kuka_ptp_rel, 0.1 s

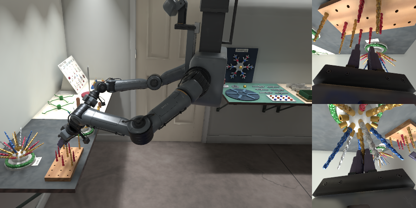R joints 59 -14 2 29 -36 -48 -12, 754 69 905, 41 59 -70, -82 57 -1, 9. L joints 48 53 -43 78 -54 -22 76, 670 398 892, 60 -13 -79, 21 98 0, 23. Torso joints 387. Base. Camera -51 1368 1594, 22 -90 -39, -97 -25 3

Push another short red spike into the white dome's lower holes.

R: PTP_REL {A1 0.07, A2 -0.01, A3 0.01, A4 -0.12, A5 0.05, A6 0.05, A7 -0.06}
R: GRIP(0.0)
L: PTP_REL {A1 3.99, A2 -4.10, A3 -1.97, A4 -9.27, A5 -2.54, A6 0.40, A7 -3.46}
